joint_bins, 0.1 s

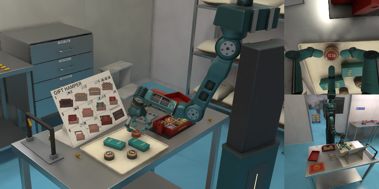R joints -40 13 92 -33 -82 -125, 435 217 41, 0 0 -100, -95 30 0, 50, tips 0 -33 138, 29 17 138, -29 17 137. Torso joints 786. Base. Camera -916 1077 936, 77 -50 -40, -53 -84 4

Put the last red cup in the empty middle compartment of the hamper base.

127 128 124 127 131 131 86 128 128 128 128 128 128 128 128 128 128 128 128 128
